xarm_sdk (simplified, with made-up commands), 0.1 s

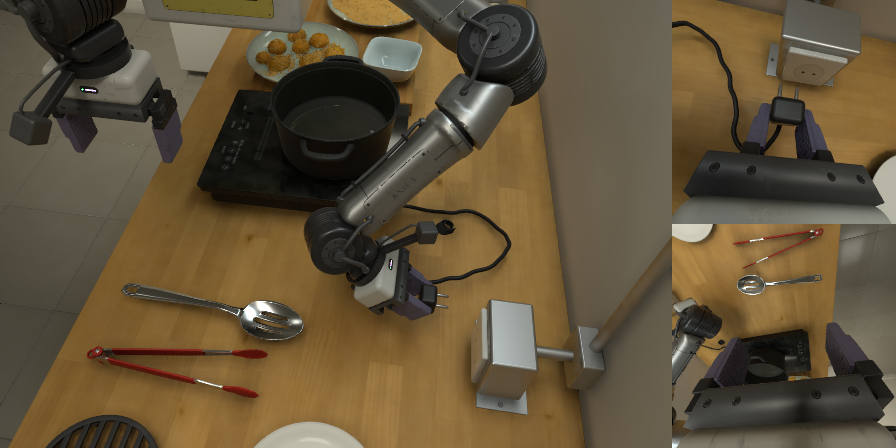R 549 55 1310, 0 0 -100, 0 -100 0, 94. L 519 414 1021, 0 74 -67, 100 0 0, 33. Camera 968 365 1714, -63 -11 -77, -17 99 0
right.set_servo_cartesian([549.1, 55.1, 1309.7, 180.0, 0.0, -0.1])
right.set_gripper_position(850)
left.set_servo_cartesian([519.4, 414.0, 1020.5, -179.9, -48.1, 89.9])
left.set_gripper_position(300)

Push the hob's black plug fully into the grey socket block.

left.set_servo_cartesian([524.4, 417.9, 1013.5, -179.9, -48.1, 90.4])
left.set_gripper_position(0)
